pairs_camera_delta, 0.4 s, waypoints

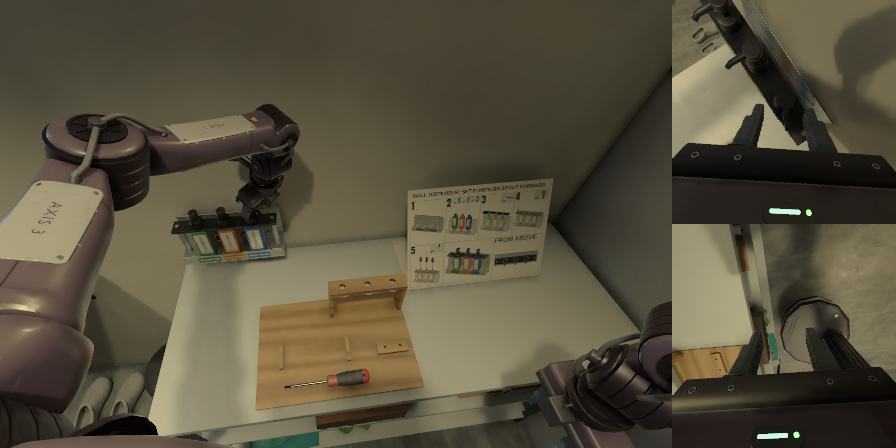R 342 318 494, 5 67 74, 11 73 -67, 50. L -216 -42 798, -40 42 81, 52 -63 58, 46. Base. Head 16 47. Camera 810, 0 -68 -73

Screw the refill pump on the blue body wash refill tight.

R: position x=-1 y=+0 z=-1 rotation rx=+0.0 ry=+0.0 rz=-0.1 | L: position x=-18 y=+18 z=+35 rotation rx=+0.1 ry=-5.7 rz=-6.0 grip=-20 | base forward=+0 left=+0 turn_left=+0.0
